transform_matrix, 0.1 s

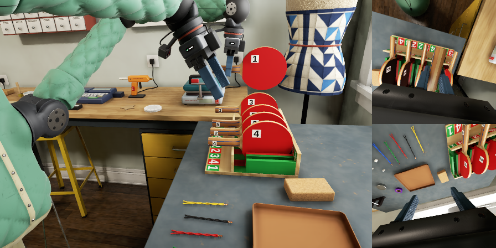R 690 235 315, 47 6 -88, -8 100 3, 81. L 627 602 271, -12 -2 -99, -18 98 0, 23. Camera 826 -309 465, -35 85 -39, 93 36 -6
right matrix: -0.878 -0.083 0.471 0.690 -0.061 0.996 0.061 0.235 -0.474 0.025 -0.880 0.315; gripper: 0.081
left matrix: -0.976 -0.184 -0.118 0.627 -0.183 0.983 -0.023 0.602 0.120 -0.001 -0.993 0.271; gripper: 0.023

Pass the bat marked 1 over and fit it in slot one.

right matrix: -0.807 -0.112 0.580 0.646 -0.078 0.993 0.083 0.271 -0.586 0.021 -0.810 0.318; gripper: 0.076
left matrix: -0.976 -0.185 -0.119 0.638 -0.183 0.983 -0.024 0.552 0.122 -0.001 -0.993 0.279; gripper: 0.000
